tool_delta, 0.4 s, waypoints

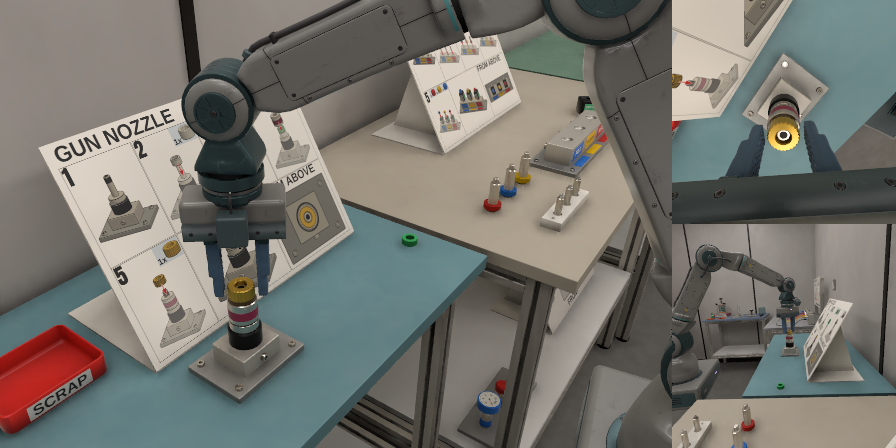R -111 426 583, 0 100 -1, 100 0 7, 40. Camera 547, 0 51 86, 100 0 0

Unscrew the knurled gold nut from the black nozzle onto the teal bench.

R500500500501500602500
